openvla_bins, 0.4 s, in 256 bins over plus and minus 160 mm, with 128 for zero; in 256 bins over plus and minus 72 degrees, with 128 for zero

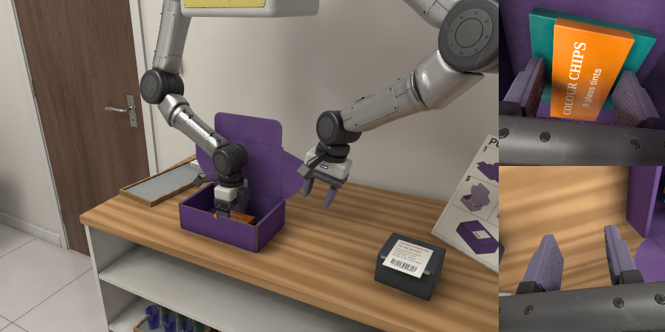R 161 67 895, -17 87 47, -85 -37 38, 45. L -48 141 1080, 1 92 38, 50 -33 80, 72. Base. Camera 581, -1 -92 -38

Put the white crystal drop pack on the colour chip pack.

128 128 128 128 128 128 123 127 128 129 128 128 128 196 128 128 128
